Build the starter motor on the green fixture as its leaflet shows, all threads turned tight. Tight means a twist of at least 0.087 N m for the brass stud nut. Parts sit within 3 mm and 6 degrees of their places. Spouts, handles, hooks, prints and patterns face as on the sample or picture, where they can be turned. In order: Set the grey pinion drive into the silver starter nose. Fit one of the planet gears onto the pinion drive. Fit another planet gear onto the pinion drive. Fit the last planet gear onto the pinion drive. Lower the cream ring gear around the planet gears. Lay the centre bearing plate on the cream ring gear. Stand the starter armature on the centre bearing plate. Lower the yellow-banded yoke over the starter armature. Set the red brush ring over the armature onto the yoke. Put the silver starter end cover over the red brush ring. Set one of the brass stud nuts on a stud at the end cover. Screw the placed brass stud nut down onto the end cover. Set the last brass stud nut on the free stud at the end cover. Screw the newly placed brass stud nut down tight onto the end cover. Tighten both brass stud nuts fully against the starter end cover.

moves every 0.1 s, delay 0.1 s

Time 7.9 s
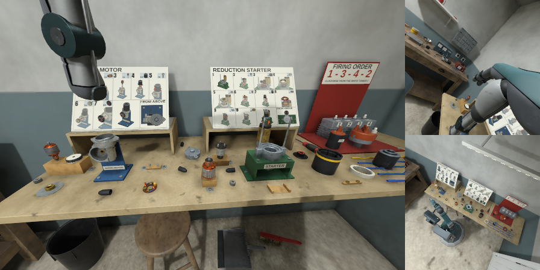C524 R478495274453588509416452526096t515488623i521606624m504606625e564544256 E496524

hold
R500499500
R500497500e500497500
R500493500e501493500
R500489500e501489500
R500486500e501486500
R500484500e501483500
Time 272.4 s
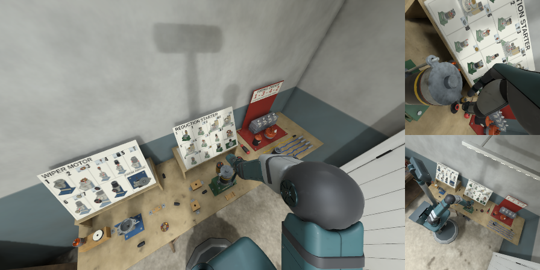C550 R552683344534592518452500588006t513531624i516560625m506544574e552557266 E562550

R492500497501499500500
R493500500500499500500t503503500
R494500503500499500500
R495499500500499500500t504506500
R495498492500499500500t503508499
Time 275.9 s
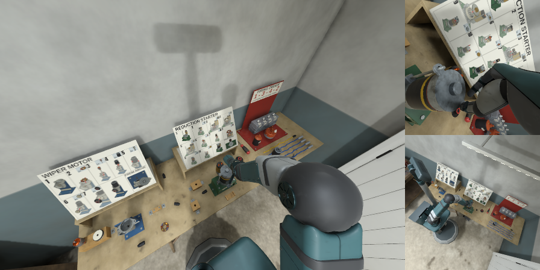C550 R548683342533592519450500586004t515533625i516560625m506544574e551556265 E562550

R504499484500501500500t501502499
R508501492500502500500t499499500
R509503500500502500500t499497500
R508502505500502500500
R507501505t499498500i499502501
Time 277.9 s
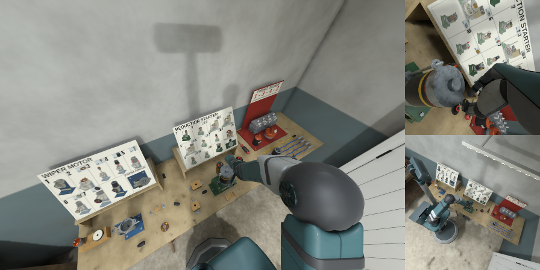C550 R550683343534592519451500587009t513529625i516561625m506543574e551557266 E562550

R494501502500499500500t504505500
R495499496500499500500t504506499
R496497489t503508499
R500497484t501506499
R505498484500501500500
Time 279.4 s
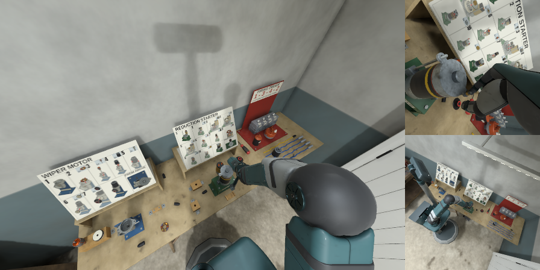C550 R555683340534592518454500589008t515532624i515566626m506544574e553556265 E562550

R503501511i501493498
R499501508i500497499
Ri500501500
hold
hold
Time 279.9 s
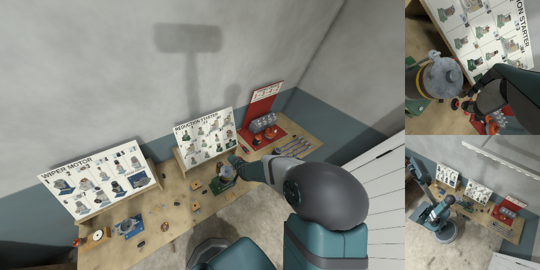C550 R555684343534592518454500589005t515532624i516560625m506543574e554557266 E562550

hold
R499500499
R498500500
R498499505
R498499509500499500500
R495500505
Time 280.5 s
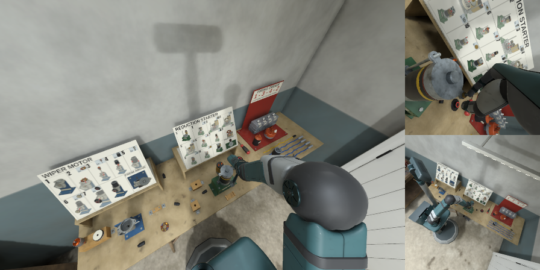C550 R554684345534592518454500589005t515532624i516561625m506543574e553558267 E562550

R492500499500498500500
R492500495
R494500494500499500500
R494500495500499500500
R492500498500499500500t504502500
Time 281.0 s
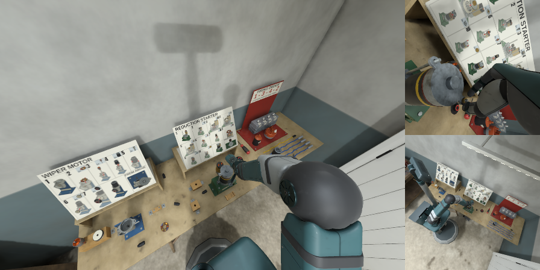C550 R551684344534592519452500588007t512530625i516561625m506543574e551557266 E562550

R493500501500499500500t505503500
R494500502500499500500
R494499496500499500500t505507499
R495498489t505509498
R500498484t503508498
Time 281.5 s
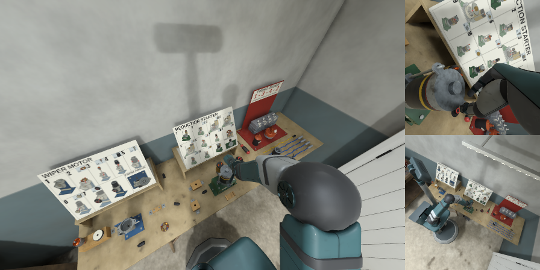C550 R548683342533592519450500587007t516531625i516561625m506543574e551556265 E562550

R505498484500501500500t502504499
R508501491500502500500t501501500
R509503500500502500500t498498500
R508503506t498497501
R507502506500501500500
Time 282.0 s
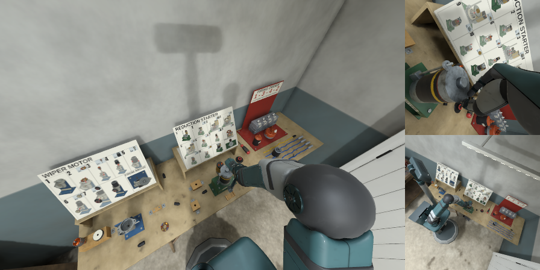C550 R551683338534592519451500587003t517534624i516560625m506543574e552555264 E562550

R509502505500502500500i499502500
R511502502t499500500
R510503498499502500500i499500500
R508502496i500497500
R506502502i500495499
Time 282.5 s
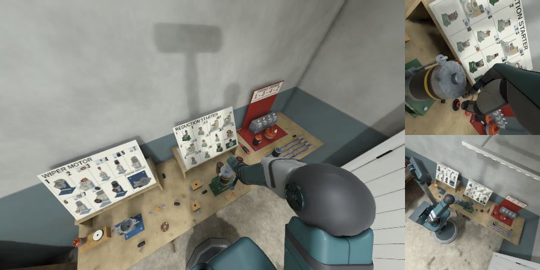C550 R554683340534592518454499589008t515532625i515567626m506544574e553556264 E562550

R505501511i501493499
R501501516i501493499
R496500515i500497500
R492500507500498500500i500500499
R491500500i500502500
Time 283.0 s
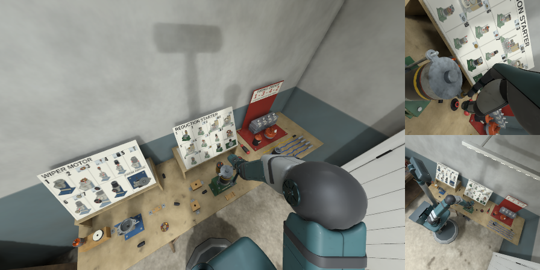C550 R554684345534592517454500589004t515532625i516560626m506543574e553558267 E562550

R492500495
R494500494500499500500
R493500495500498500500
R492500498t504501500
R493500501500499500500
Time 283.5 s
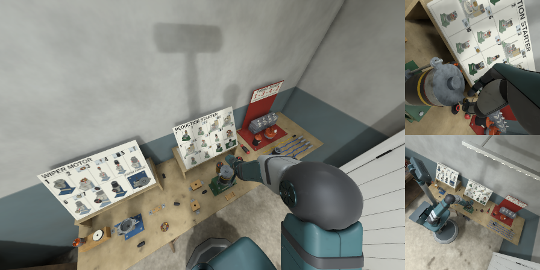C550 R550684344534592519451500587008t512529625i516561625m506544574e551557266 E562550

R494499502500499500500t505505499
R495498496
R495497489t503508498
R500497484t502507498
R505498484t501503499
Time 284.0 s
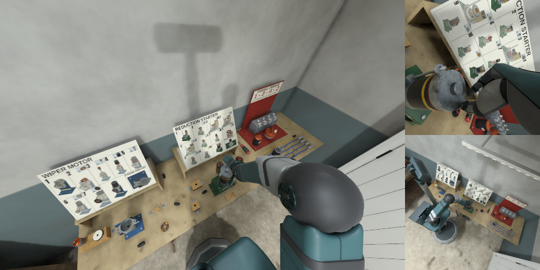C550 R548683341533592519450500587005t515532624i516561625m506544574e551555264 E562550

R508501492500502500500t499500500
R509504500t498498501
R508503505500502500500t498498501
R507503505
R508503504500502500500
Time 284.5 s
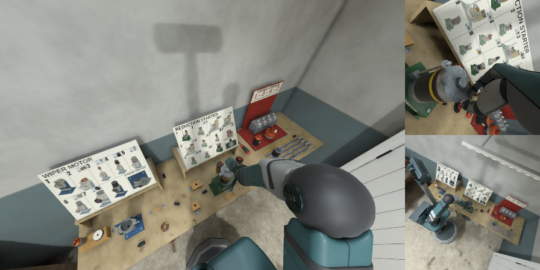C550 R552683339534592519452500588005t515533624i516561625m506544574e552556264 E562550

R510503502
R510503499i499499500
R508502497499501500500
R507501502i500494499
R505501510500501500500i501492498
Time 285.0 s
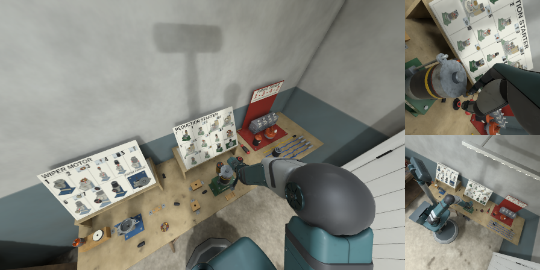C550 R554684340534592518454500589008t515532625i514567627m506544574e553556265 E562550

R501501516500500500500i501492498
R496500515500499500500i500498499
R492500507500498500500i500501501
R491499499500498500500i500502501
R492499495
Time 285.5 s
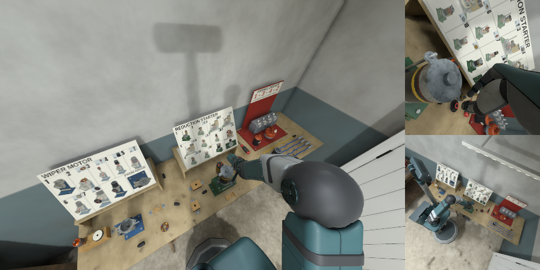C550 R553684345534592518453500588005t515532625i516560625m506543574e553558267 E562550

R494500495500499500500i500501500
R493500496500499500500
R492500498500499500500t504502500
R493500501500499500500t504503499
R494500502500499500500t505505499
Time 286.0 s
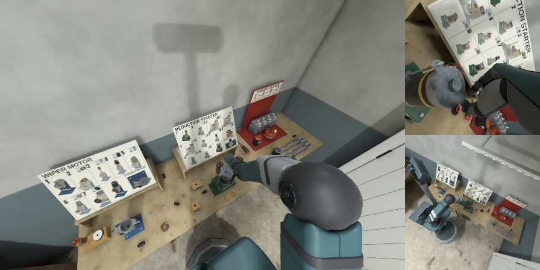C550 R550684344534592519451500587010t513528625i516561626m506543574e551558266 E562550

R495498496500499500500t504507498
R496496489t503508498
R500497484t502507498
R504499484500501500500t501503500
R508502492t499499501
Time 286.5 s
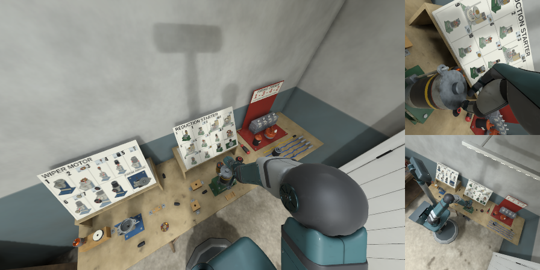C550 R549683339533592519450500587003t517535623i516561626m506543574e551555264 E562550

R509503500500502500500t498497501
R508503505500502500500
R507503505
R509503504500502500500
R510503502i499501500
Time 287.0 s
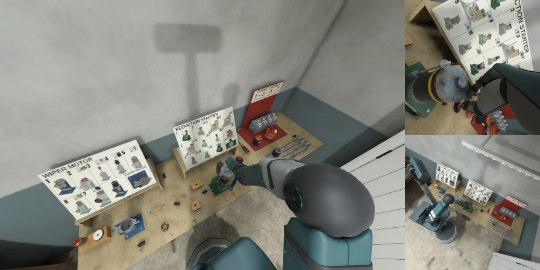C550 R552683340534592519452500588005t516532624i516561625m506543574e553556265 E562550

R510504499
R509504496499501500500
Ri500495499
Ri501493499
Ri501491498
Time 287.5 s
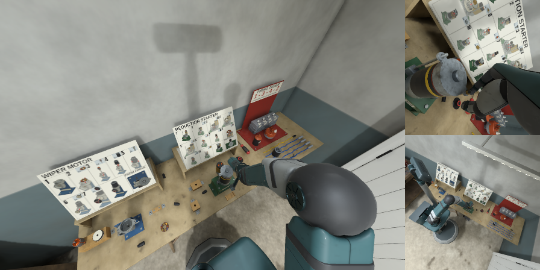C550 R555684339534592518454499589009t515532624i514568626m506544574e553556264 E562550

Ri501490498
Ri501489498
R501501500i501489497
R502501507499500500500i502489497
R501501513i501490497
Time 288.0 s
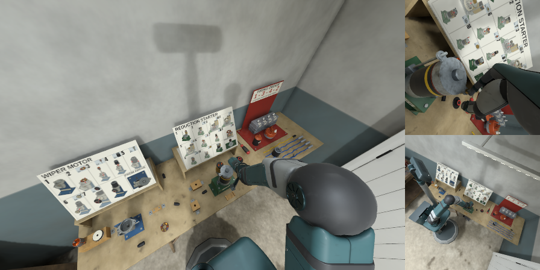C550 R555684340534592518454500589006t515532624i515562626m506543574e554556265 E562550

R497500516
R493500513500499500500i499503501
R491500504500498500500i499506502
R491500497i499506502
R493499494501498500500
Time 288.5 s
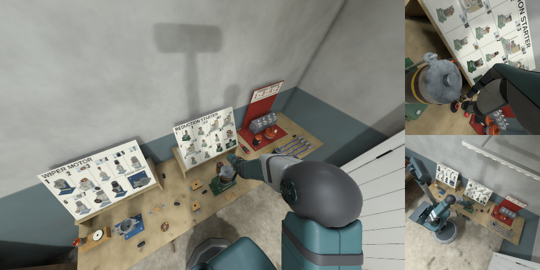C550 R553684345534592518453500588005t515531625i516559625m506544574e552558267 E562550

R494499495t501501500
R493500497500499500500
R492500499499499500500t503503500i500501500
R493500502500499500500t504504499
R494499500500499500500t505506499
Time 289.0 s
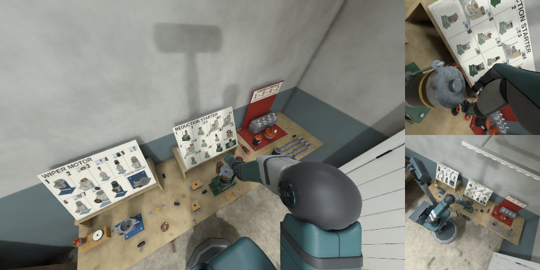C550 R549684344534592519451500587010t513528625i516561625m506544574e551558266 E562550

R495498493500499500500t504508498
R497497487t503509498
R502498483t501505499
R506499486500501500500t502503499
R509502495500502500500t499498500
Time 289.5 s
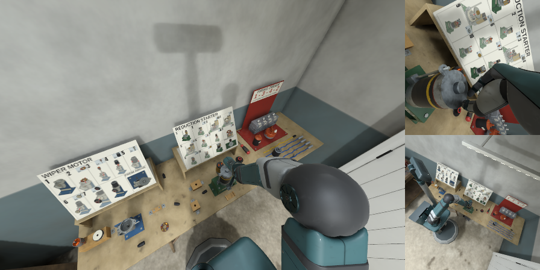C550 R549683338534592519450500587002t517535624i516561625m506544574e551555264 E562550

R509503503500502500500t498497501
R508503506500502500500t498497501
R508503505
R509503503500502500500i499501500
R510504501
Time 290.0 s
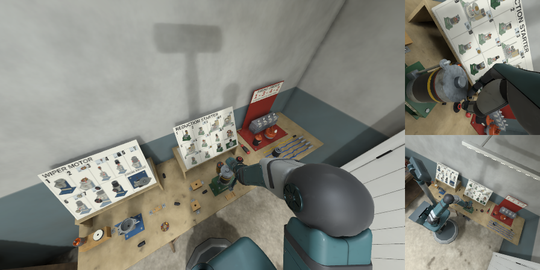C550 R552683340534592519452499588005t515533624i516561625m506544574e553556265 E562550

R509504498499502500500
R508503499
R507501505i500494499
R505501510i501493499
R501500510i500494499
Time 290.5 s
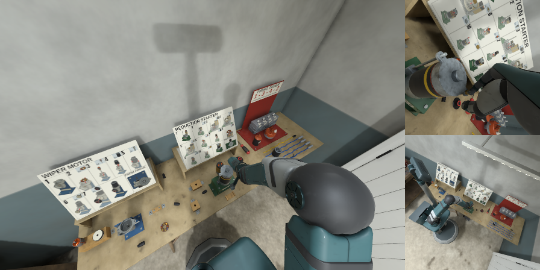C550 R555684341534592518454500589006t515532624i515563626m506543574e554557266 E562550

R499500506i500499500
Ri500501500
hold
hold
hold
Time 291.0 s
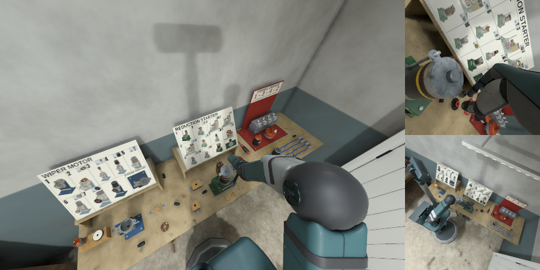C550 R555684343534592518454500589005t515532624i516561625m506544574e554557266 E562550

R499500499
R498500499
R497500504
R497500509500499500500
R495500506
R493499499500498500500
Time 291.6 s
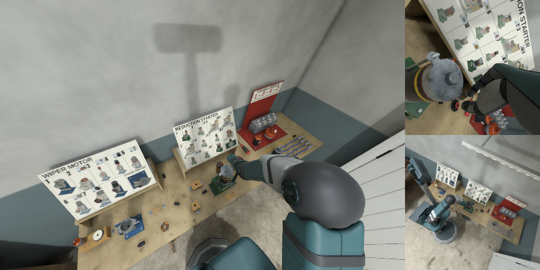C550 R554684345534592518453500589005t515532624i516561625m506544574e553558267 E562550

R493499494
R494500494t501500500
R493500496500499500500
R492500499500498500500t503501500
R493499501
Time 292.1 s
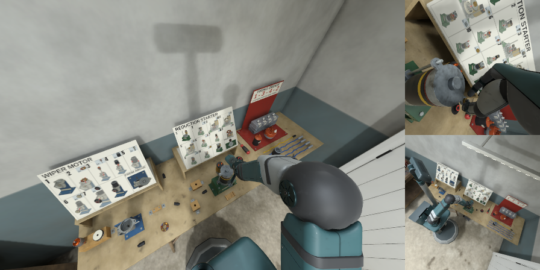C550 R550684344534592519451500587008t513529625i516561625m506544574e551557266 E562550

R494499502t504505499
R495498496500499500500t503506499
R496497489t502507498
R500498484500500500500t502506499
R505499484500501500500t501502499
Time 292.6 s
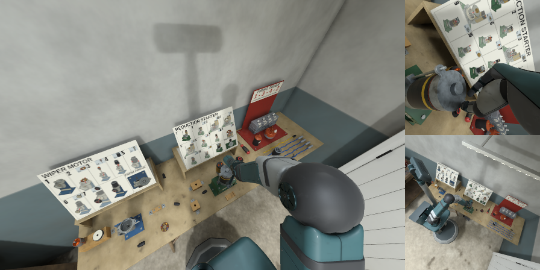C550 R548683341533592519450500586004t516533624i516561625m506544574e551555264 E562550

R509501492500502500500t499499500
R509503501500502500500
R508503506500502500500
R508503506t499499501
R510503505500502500500i498503501
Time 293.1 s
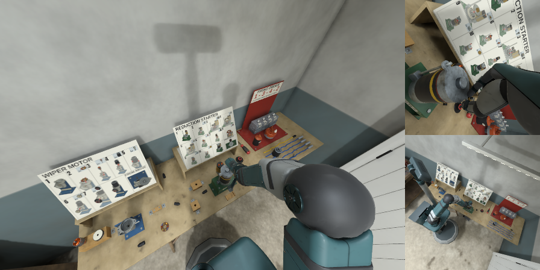C550 R551683339534592519452500588003t516533624i517559624m506544574e553556265 E562550

R512503503i498504501
R512503499500502500500
R509503497
R506502503499501500500
R505502510i500494499
